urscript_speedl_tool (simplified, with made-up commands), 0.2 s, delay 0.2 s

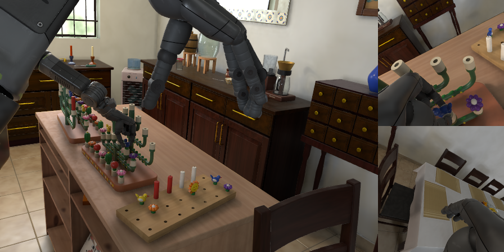R 21 102 378, 0 100 0, 98 0 17, 96, tips 15 -12 123, 21 106 124, 4 106 125, -13 107 122, -28 104 102. L -196 502 1159, 12 98 -16, -79 0 -62, 6, tips 16 -31 124, 16 -60 125, 7 -45 62, -10 -43 56, -22 -41 51. Base. Camera 637, 3 34 94, 100 -8 0

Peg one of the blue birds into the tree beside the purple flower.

right: speedl(in_tool([0.000, 0.000, 0.000, 0.00, 0.00, 0.00]), a=5)
right: rq_move(0)
right: set_thumb([0.000, 0.000, 0.000])
right: set_index([0.000, 0.000, 0.000])
right: set_middle([0.000, 0.000, 0.000])
right: set_ring([0.000, 0.000, 0.000])
right: set_little([0.000, 0.000, 0.000])
left: speedl(in_tool([-0.002, -0.001, -0.006, 0.00, 0.00, 0.00]), a=5)
left: rq_move(255)
left: set_thumb([0.002, 0.040, 0.010])
left: set_index([-0.004, -0.044, 0.011])
left: set_middle([0.000, 0.000, 0.000])
left: set_ring([0.000, 0.000, 0.000])
left: set_little([0.000, 0.000, 0.000])
set_base([0.000, 0.000, 0.00])
